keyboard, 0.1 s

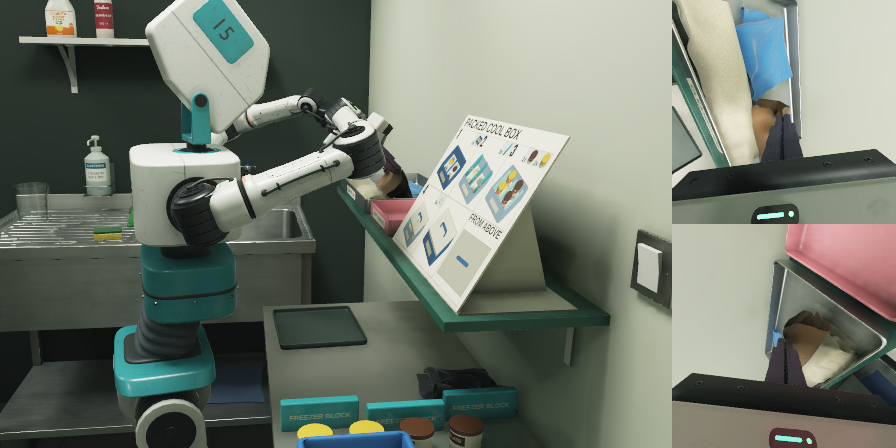R 155 249 1639, 55 56 62, -62 77 -15, 2. L 136 250 1724, 78 63 -2, 62 -77 15, 2. Base. Camera 673, 0 24 97, 100 -1 0

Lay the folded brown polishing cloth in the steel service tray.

R> d5 f1 j1 x2 L> d5 w1 e1 j1 x2
